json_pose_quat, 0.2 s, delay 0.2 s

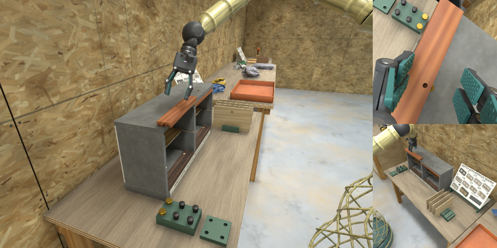R 865 -109 404, 22 38 -90, 97 -2 23, 64. Base. Camera 700 654 632, 15 -90 -42, -99 -16 -1
{"arm": {"position": [0.865, -0.109, 0.404], "rotation": [0.056, -0.679, -0.698, -0.221], "gripper": 0.064}, "base": [0.000, 0.000, 0.000]}

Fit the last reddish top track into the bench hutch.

{"arm": {"position": [0.870, -0.106, 0.416], "rotation": [0.066, -0.600, -0.713, -0.357], "gripper": 0.044}}
